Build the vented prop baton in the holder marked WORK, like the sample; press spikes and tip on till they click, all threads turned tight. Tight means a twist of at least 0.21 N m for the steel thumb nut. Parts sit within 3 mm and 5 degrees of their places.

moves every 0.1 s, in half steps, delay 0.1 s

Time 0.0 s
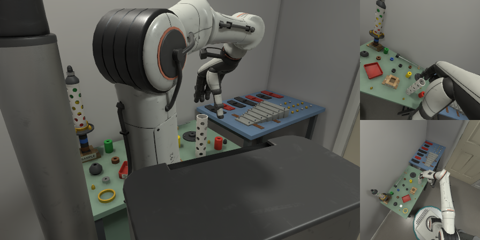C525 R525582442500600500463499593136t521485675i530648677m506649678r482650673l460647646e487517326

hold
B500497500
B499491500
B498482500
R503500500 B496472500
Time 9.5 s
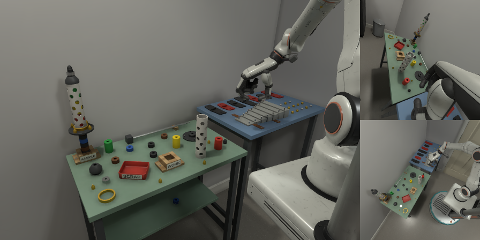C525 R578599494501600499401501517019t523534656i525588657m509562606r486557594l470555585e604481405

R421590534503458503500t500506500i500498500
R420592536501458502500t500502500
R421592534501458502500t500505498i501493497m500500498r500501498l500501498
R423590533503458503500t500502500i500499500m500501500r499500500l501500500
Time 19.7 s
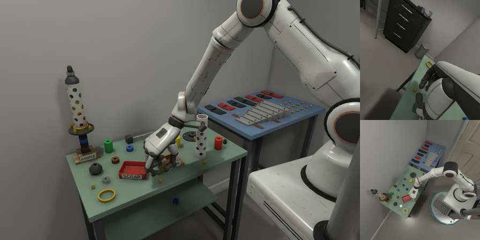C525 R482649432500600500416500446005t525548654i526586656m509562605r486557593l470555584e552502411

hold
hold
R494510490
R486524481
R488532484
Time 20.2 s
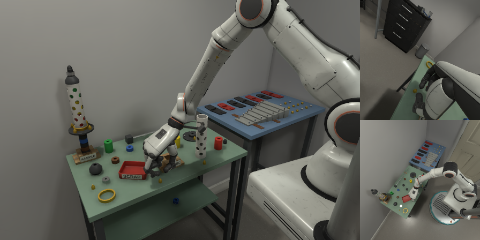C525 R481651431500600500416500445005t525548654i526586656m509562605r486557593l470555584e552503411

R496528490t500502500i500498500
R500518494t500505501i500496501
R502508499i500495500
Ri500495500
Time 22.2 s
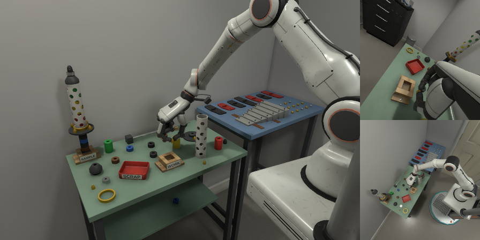C525 R492634473500600499406500466000t524552655i526580657m509562590r486559581l469559573e564503421

R550508615503516500500t502510495i501491495l500500499
R549514617503516500500t502511495i502490495r500502499
R548522615502516499500
R546528616502516499500
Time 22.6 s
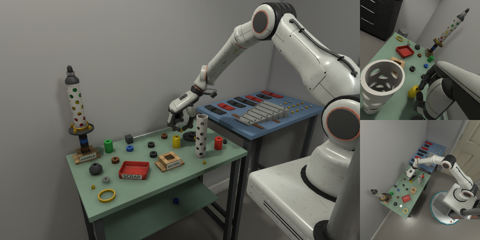C525 R503636499500600499402500478000t524552655i526580657m509564589r486560580l469559572e569513432

R542534615503516500500
R538538605503516500500
R531540590503514500500
R522538568504510502500
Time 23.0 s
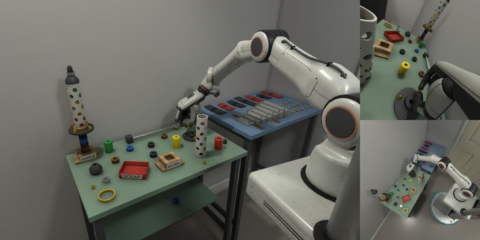C525 R511644523500600498401500490000t524552655i526580657m509564589r486561580l469559572e573531444

R513534542506508500500
R504526520
R501514507
Rt503509496i502492496
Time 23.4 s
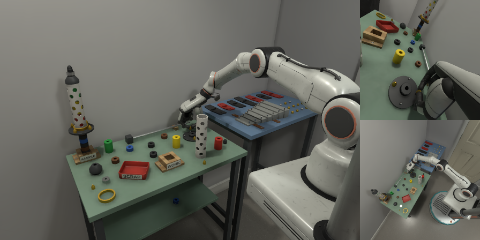C525 R514651531500600499400500495000t524552655i526580657m509564589r486561580l469559572e575545448

Rt502506497i501495497r499501499
Rt502505498i501496498
hold
hold
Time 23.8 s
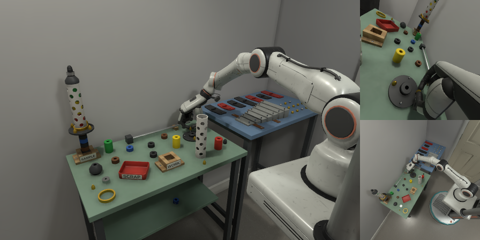C525 R514651531500600500400500495000t525552655i526580657m509564589r485561579l469559572e575545448

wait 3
R500500497t501507497i501494497m500500501
R500504497504500499500t501508496i501493496
R500508497507500499500
R500508497
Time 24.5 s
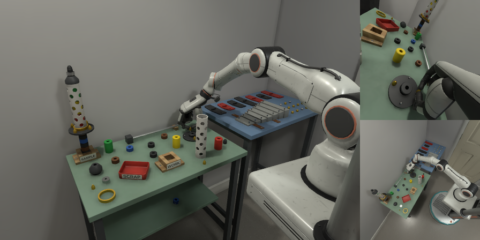C525 R514652531501600501400501495000t525552655i527580657m509564589r485561579l469559572e575544448

R500510497502500499500
R500510497
R500510497
R502510499t501509496m500500499
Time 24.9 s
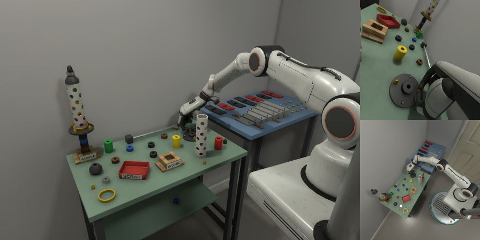C525 R514654531501600503400502495000t525552655i526580657m509564589r485561579l469559572e574544447

R502514499t501511496i501491496
R502518499t502513494i502489495
R502520496t502514494i502488495
R502526496t502516493i502487494
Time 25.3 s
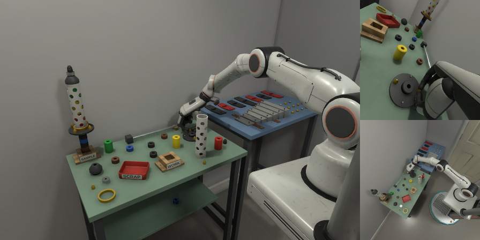C525 R514655531501600504400501495000t525551655i526580656m509564589r485561579l469559572e574545448

R502528496t501517492i502484492
Rt501518492
hold
Ri503485493
hold
R502522496t501512496i502490496
R502508496t500503499i500497499
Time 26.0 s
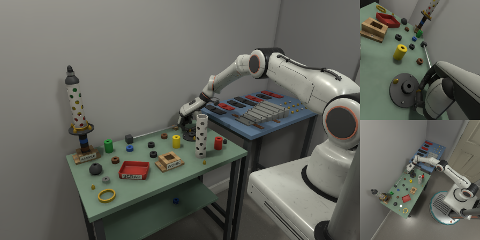C525 R513655532501600504400501495000t525551654i526579655m509564589r485561579l469559572e574546448

R502496496t500499500i499500500
R502492496t500498500i500502500
R503490497t500497500i500503500
R503490497t500497500
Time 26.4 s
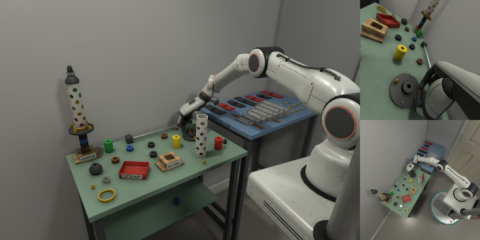C525 R513655531501600503400502495001t525550654i526580655m509564589r485561579l469559572e574545447

Rt499499500i499504500m500498507r500499502l500499502
Ri499504501m500499508r500497509l501497508
Rt499500500m499501510r500498506l501498506
R502494499i500501501m500500505r500498509l501498508
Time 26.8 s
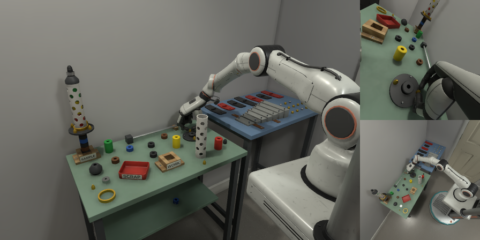C525 R514654531501600504400502495004t525548654i525584656m509562594r485560582l468558575e574544447

R502476499m500500503r500499507l501499506
R503460497499504498500m500500503l501498504
R509454489497512497500m500500503l501500502
R517456480496522493500m500500503r500500502l501500501
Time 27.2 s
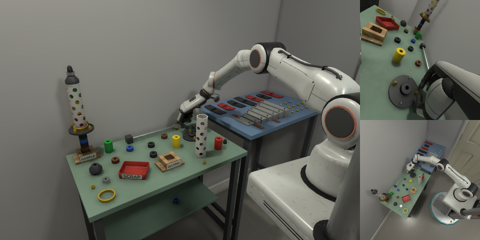C525 R514649531502600503400502496006t524547654i525586657m509563600r486558592l469555583e575540447

R531454465495536486500m500500503
R543450452493546480500
R549448447492550478500m499500502
R550450445492554478500m500499502
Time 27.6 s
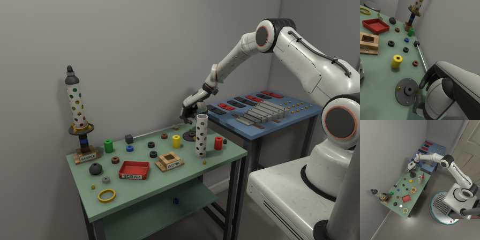C525 R521640524511599498403511521005t524548654i525586657m509563603r486558594l470555584e576520439

R550454448492554475500m500499502
R550456448492552475500
R547458451493550477500
R549458447493552477500
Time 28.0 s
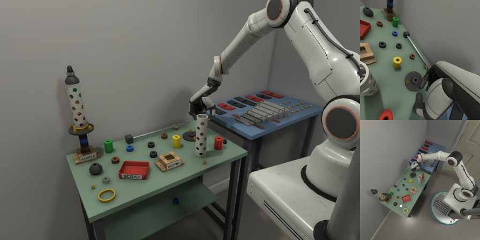C525 R532630512523596484421527555005t524548654i525586657m509562605r486558594l470555585e577502427

R549460444493554474500
R551464437495556476500
R551466434497556476500
R550470424500558476500
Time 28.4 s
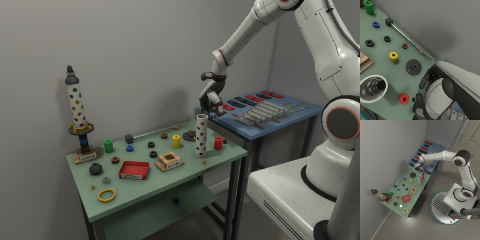C525 R543622499527591470455540580005t524548654i525586657m509562606r486558594l470555585e579491416

R548476415502560475500
R543488406506560476500
R536498402511556477500
R528508401516554478500
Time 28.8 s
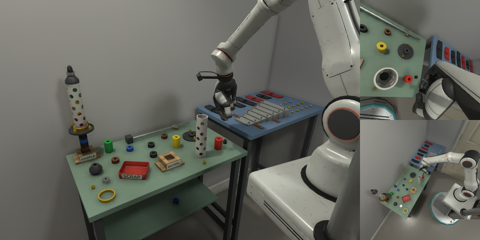C525 R553617481524588460501541591005t524548654i525586657m509562606r486558594l470555585e580483404

R513518403518554481500
R499526411521554484500
R482534422525558486500
R464542438526562488500
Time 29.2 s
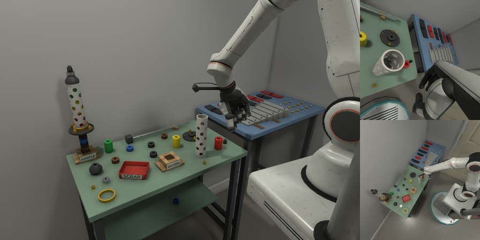C525 R556621461518592464543525587005t524548654i525586657m509562606r486558594l470555585e579479394

R438552459527564495500
R418558482528562499500
R405562498528560502500
R406564508528556505500
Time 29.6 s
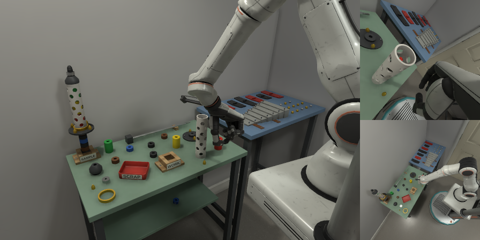C525 R543631452508597479579506561005t524548654i525586657m509562606r486558594l470555585e564486397

R418562513527550506500
R440556513521540506500
R467546511512526505500
R489530509507512505500
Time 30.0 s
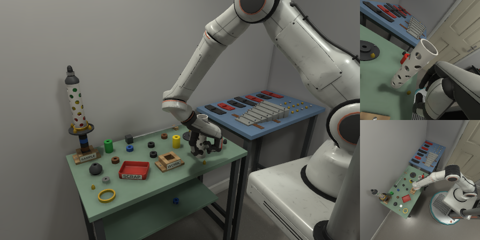C525 R525645455502600497596499528005t524548654i525586657m509562606r486558594l470555585e547501404

R500514506
hold
R502498499498500501500
hold
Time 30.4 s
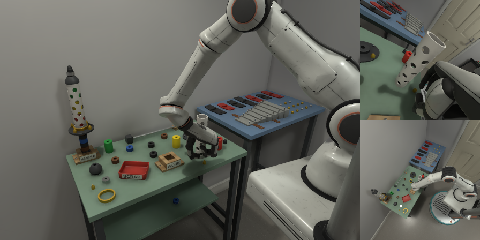C525 R524649456500600500597500523005t524548654i525586657m509562606r486558594l470555585e545505405

hold
hold
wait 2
R512514505
R523528511
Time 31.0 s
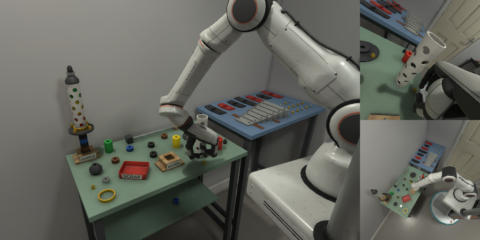C525 R524649456500600500597500523005t524548654i525586657m509562606r486558594l470555584e545504405

R522534510
R512530505t500503500i500497500
R506518500t500505500i500495500
R504510499i500495500
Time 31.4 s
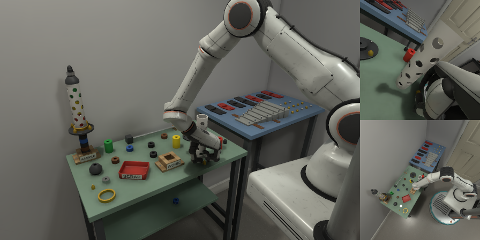C525 R527656458500600499597500522003t524549654i525584657m509562606r486558594l470555585e544508409

Rt500503500i501495500
R502498499t500498501i501495500
Rt501501499i501497498m500500499r500500499l500500499
Rt501502498m500500496r500500497l500501497
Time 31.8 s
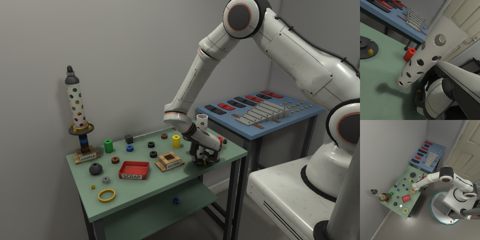C525 R527657458500600500597500522000t524551655i526580657m509562606r486558594l470555584e544509409

R502496499t501506498i500497498r500500496
R502480499m500500496r500500496l501501497
R504462499501496502500t500506498i500496499m500500496r500500496l501501497
R513448499501486502500i501495498m500500496r500501496l501501497
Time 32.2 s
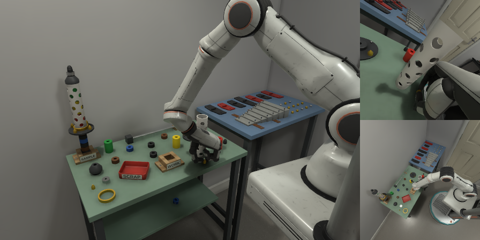C525 R527655458500600500597500523000t525552655i526580657m509562601r486558590l470556581e544508409

R527442500504476502500t500506497i501494497m500500496r500501496l500501497
R553446506506462500500t500507497i501493497m500501496r500501497l500501497
R577454515506448500500
R581460538506440500500t501508496i502492496m500501497r500501497l501500498
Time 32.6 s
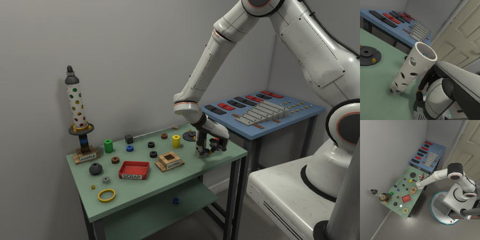C525 R535643460499600502589500545000t524552655i526580657m509562596r486558585l469558577e553496403

R569466564506440500500
R545476594503446497500t502510495i502491495m500500497r500501497l500501498
R522484613503452497500
R499492623503458497500t501511495i501489495m500500497r499501498l500501498
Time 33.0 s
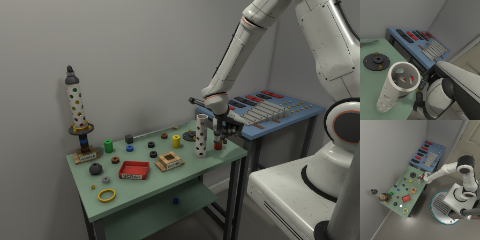C525 R547637476497600503562500578000t524552655i526580657m509563593r486559582l469558575e568486401

R484496621502462496500m500501498r499502498
R462502618502464496500
R442510610503466497500
R418518588503470497500
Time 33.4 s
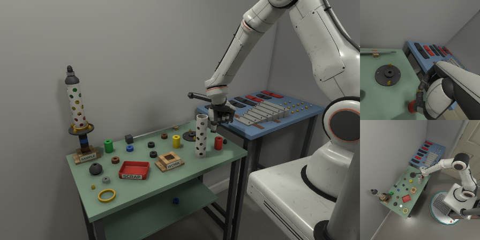C525 R542637501498600500538500593000t524552655i526580658m509564590r485561581l469559573e570491412

R401522569502474499500
R393526548503478500500
R396530536503482500500
R409534527503486500500i502489494m500500499r500500498l500500499
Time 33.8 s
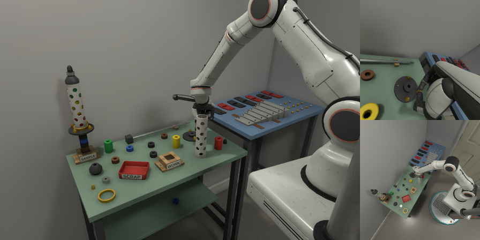C525 R521643514500600500519500598000t524552655i526580658m509564590r485561581l469559573e562503421

R431534521501490502500
R458530513
R480524507503496503500
R493514501
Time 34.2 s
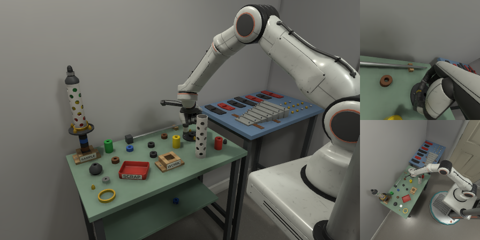C525 R508650518501600499513501599000t524552655i526580658m509564589r485561579l468559572e555514425

R500504500501500502500
hold
hold
hold
hold
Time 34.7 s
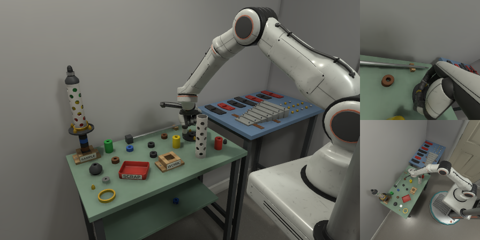C525 R507651518500600500512500599000t524552655i526580658m509564589r485561579l468559572e554516425

hold
R502500499503500500500t502516492i503485491r500501500
R500506497506500500500t502517491i503484490
R500510497506500500500t503518491i504483490
R500510497506500500500t502514493i503486492m500500499
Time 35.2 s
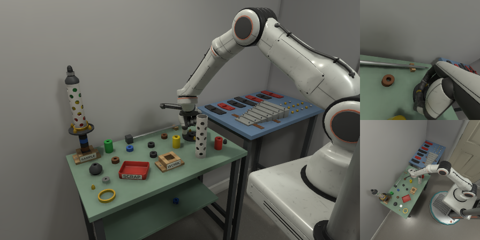C525 R507653518500600502512498599000t524552655i526580658m509564589r486561579l468559572e554516425

R502508499t501510496i501491495r500501499l501501499
R502510499t503508496r500500499
R502510499l501500500
R503510497
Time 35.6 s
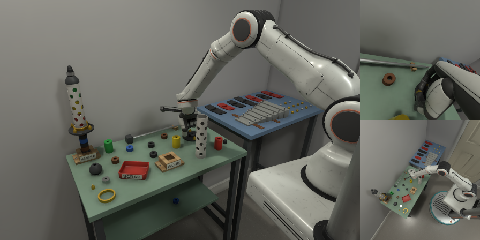C525 R507654518500600504512496599000t523552655i526579657m509564588r486562579l469560571e553517425

R503516497t504512495i502490495
R503520497t504513494i502488494
R503522497t504515493i502487493r499500500
R503524497t502516493i502485492
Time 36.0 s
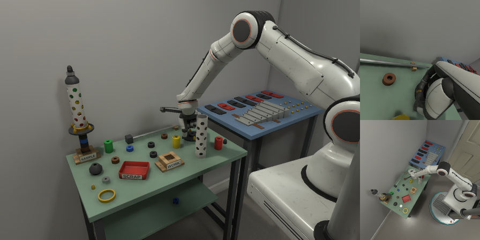C525 R507655518500600505512495599000t524551654i526579657m509564588r486561579l469559572e552518426

R503528497t503518492i503484491
R502528496
R500500500500500500500
hold
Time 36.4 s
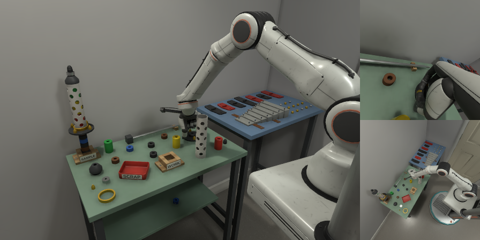C525 R507655518499600505513495599000t523551654i526579656m509564588r485561579l469559572e552518426

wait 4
R503500497t503514494i503486493
Rt501506498i501494498
R502496499t500499500i500501500l500500501
R502494499l500500501
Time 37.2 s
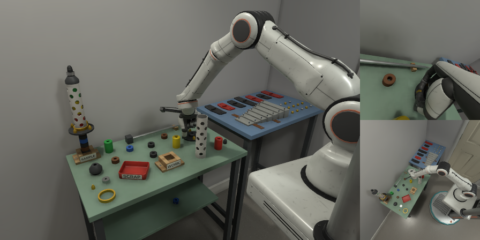C525 R507655519500600505512495599000t524552655i526579657m509564588r485561579l469559572e553518426

Rt500497500i500502500l501500500
Rt500497500i499503500l501500500
Rt500496500i499506500m500499506r500499502l501499502
Rt501498500m500499508r500499506l501497507
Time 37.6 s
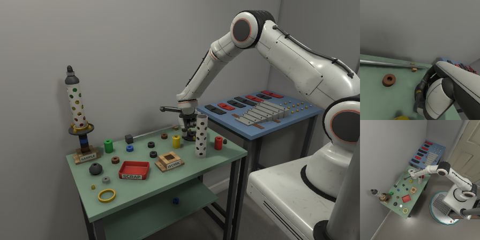C525 R507655519500600505512495599002t523549655i526581657m509564588r485561579l468559572e553518426

Rm499501510r500498505l501498505
Rm499500509r501497509l502497505
R502488499i500499500m500499507r500499505l502498504
R502472499t500501500m500498506r500501505l501498504
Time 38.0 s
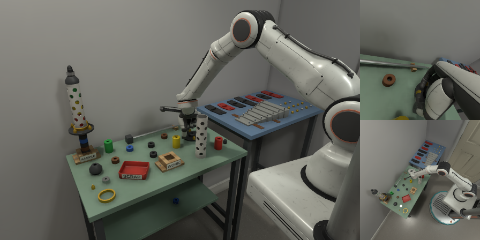C525 R507655519500600505512495599007t524547655i525587657m509563599r486559586l469556578e553517426

R496454493500498500500m500500503r500500503
R487442482499496498500m500500502r500500503l500500502
R466438464499492496500l501501502
R442442439499490496500m500500501r500499502
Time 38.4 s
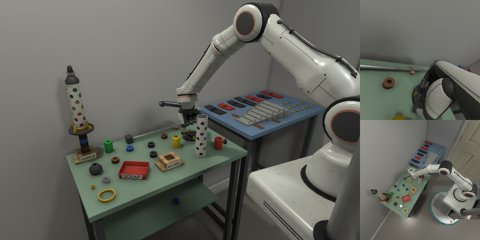C525 R505646517500600505511495599005t524548655i525586657m509562604r486558592l469554582e554512422

R426454421498488494500l501501502
R419464411499486493500r500499501l500500501
R420478405499486493500l500500501
R424490401498486494500
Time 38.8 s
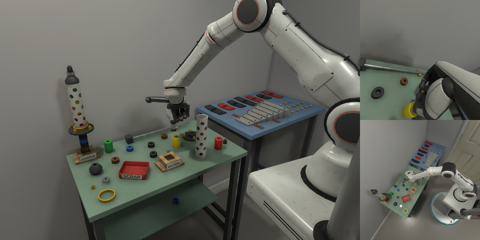C525 R491636502503600505502495600004t524548655i525586657m509562605r486557594l470555584e550505412

R427498399498486494500
R429504397498486494500
R426510394498484494500
R428514396498486494500
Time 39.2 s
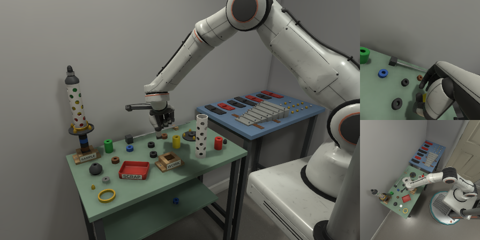C525 R475635480508600506492495600004t524548655i525586657m509562605r486557594l470555585e543504402

R429514400498486494500
R426512400498486494500
R424512401498486494500
R421514401499486496500
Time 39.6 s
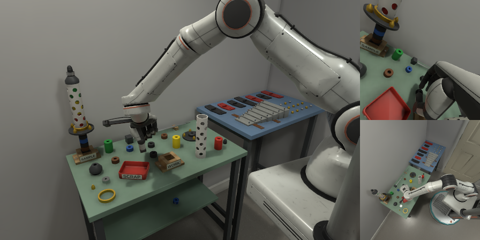C525 R459638458512599506481496598004t524548655i525586657m509562605r486557594l470555585e535507392

R423514406500488494500
R421514407500488494500
R418516407499486496500
R421518413499486496500
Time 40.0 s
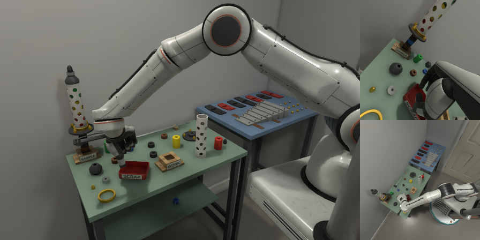C525 R441642437517598508472497596004t524548655i525586657m509562605r486557594l470555585e526516382

R427520426500488497500
R439522442500490497500
R456524462499492498500
R473522484
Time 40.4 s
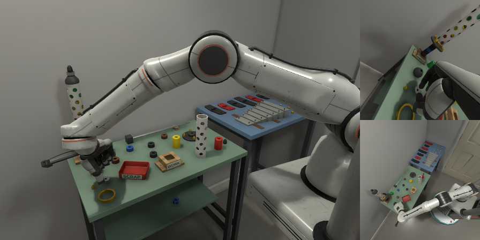C525 R426646420520597510463498593004t524548655i525586657m509562605r486557594l470555585e518529374

R487514498
hold
R501498502
hold
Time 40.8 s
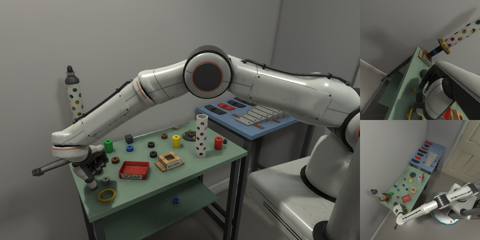C525 R422650418520597510461499592004t524548655i525586657m509562605r486557594l470555585e516535373

hold
hold
R503498500
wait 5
R495510507
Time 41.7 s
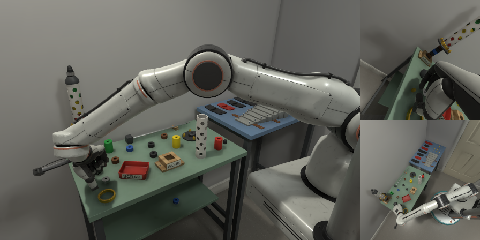C525 R422650418520598510461499592004t524548655i525586657m509562605r486557594l470555585e516535374

R489522512
R491528511
R495524504500498500500t500502500i500496499
R500516500t501505500i501494500
